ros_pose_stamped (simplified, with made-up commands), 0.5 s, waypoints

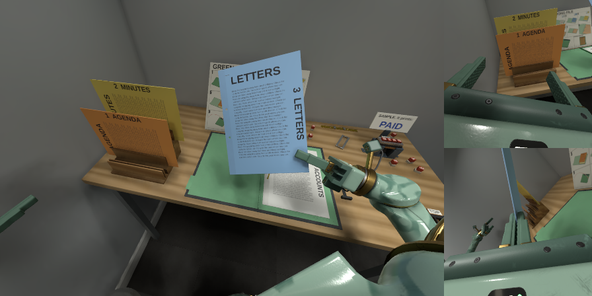R 342 -324 221, 77 63 11, 57 -58 -58, 1. L 487 321 233, 75 -65 -7, -63 -69 -35, 110. Base. Head -22 46. Camera 143 -30 547, 65 -26 -72, -37 -93 0
right_pose: {position: {x: 0.3416, y: -0.3241, z: 0.2214}, orientation: {x: -0.665, y: -0.020, z: -0.590, w: 0.457}}
right_gripper: {position: 0.0014}
left_pose: {position: {x: 0.4871, y: 0.3206, z: 0.2331}, orientation: {x: 0.629, y: -0.373, z: 0.671, w: 0.122}}
left_gripper: {position: 0.1100}
base: {forward: 0.0000, left: 0.0000, turn_left: 0.000}
head: {pan: -0.381, tilt: 0.799}

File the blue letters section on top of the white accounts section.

right_pose: {position: {x: 0.3132, y: -0.3707, z: 0.1752}, orientation: {x: -0.688, y: 0.150, z: -0.515, w: 0.488}}
right_gripper: {position: 0.0000}
